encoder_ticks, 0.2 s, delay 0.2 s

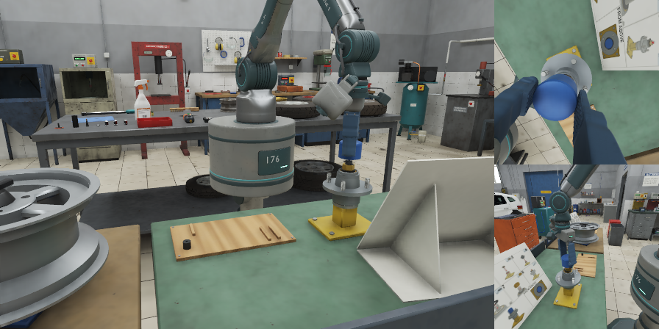R joints 7 31 109 1 40 138, 543 -57 224, 0 1 -100, 58 -81 -1, 58. Torso joints 262. Base. Camera 1096 -707 418, -82 51 -27, 53 85 0
2122,2399,3292,2054,2500,3613,58,262,0,0,2048

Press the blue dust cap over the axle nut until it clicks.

2124,2432,3299,2054,2458,3611,48,262,0,0,2048
